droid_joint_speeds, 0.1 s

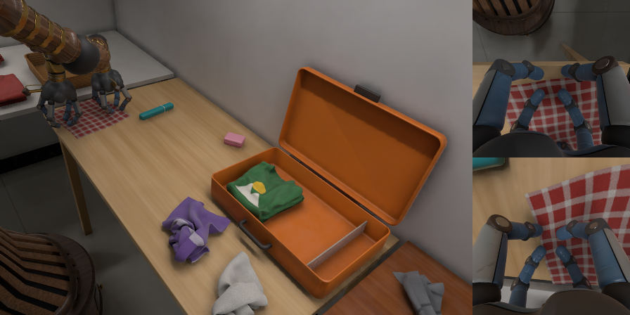R joints -21 47 -69 50 38 -74 -66, 589 276 15, 11 0 -99, -71 70 -8, 39, tips 0 -33 174, 26 0 171, 0 26 172, -27 0 172. L joints 78 57 -134 116 44 -76 14, 371 270 18, -11 0 -99, -71 70 8, 48, tips 0 37 175, 31 0 173, 0 -31 173, -31 0 173. Torso joints 499. Base. Camera 100 -1089 850, 53 59 -61, 78 -62 8

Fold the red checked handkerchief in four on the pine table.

[-0.01, 0.00, 0.00, -0.03, 0.00, 0.02, -0.01, 0.64, 0.000, 0.000, 0.000, 0.000, 0.000, 0.000, 0.000, 0.000, 0.000, 0.000, 0.000, 0.000, -0.01, -0.01, 0.02, -0.02, 0.01, 0.00, -0.01, 0.66, 0.000, 0.070, 0.032, 0.107, 0.000, 0.044, -0.001, -0.109, 0.044, -0.108, -0.001, 0.044, 0.000, 0.000, 0.000, 0.00]
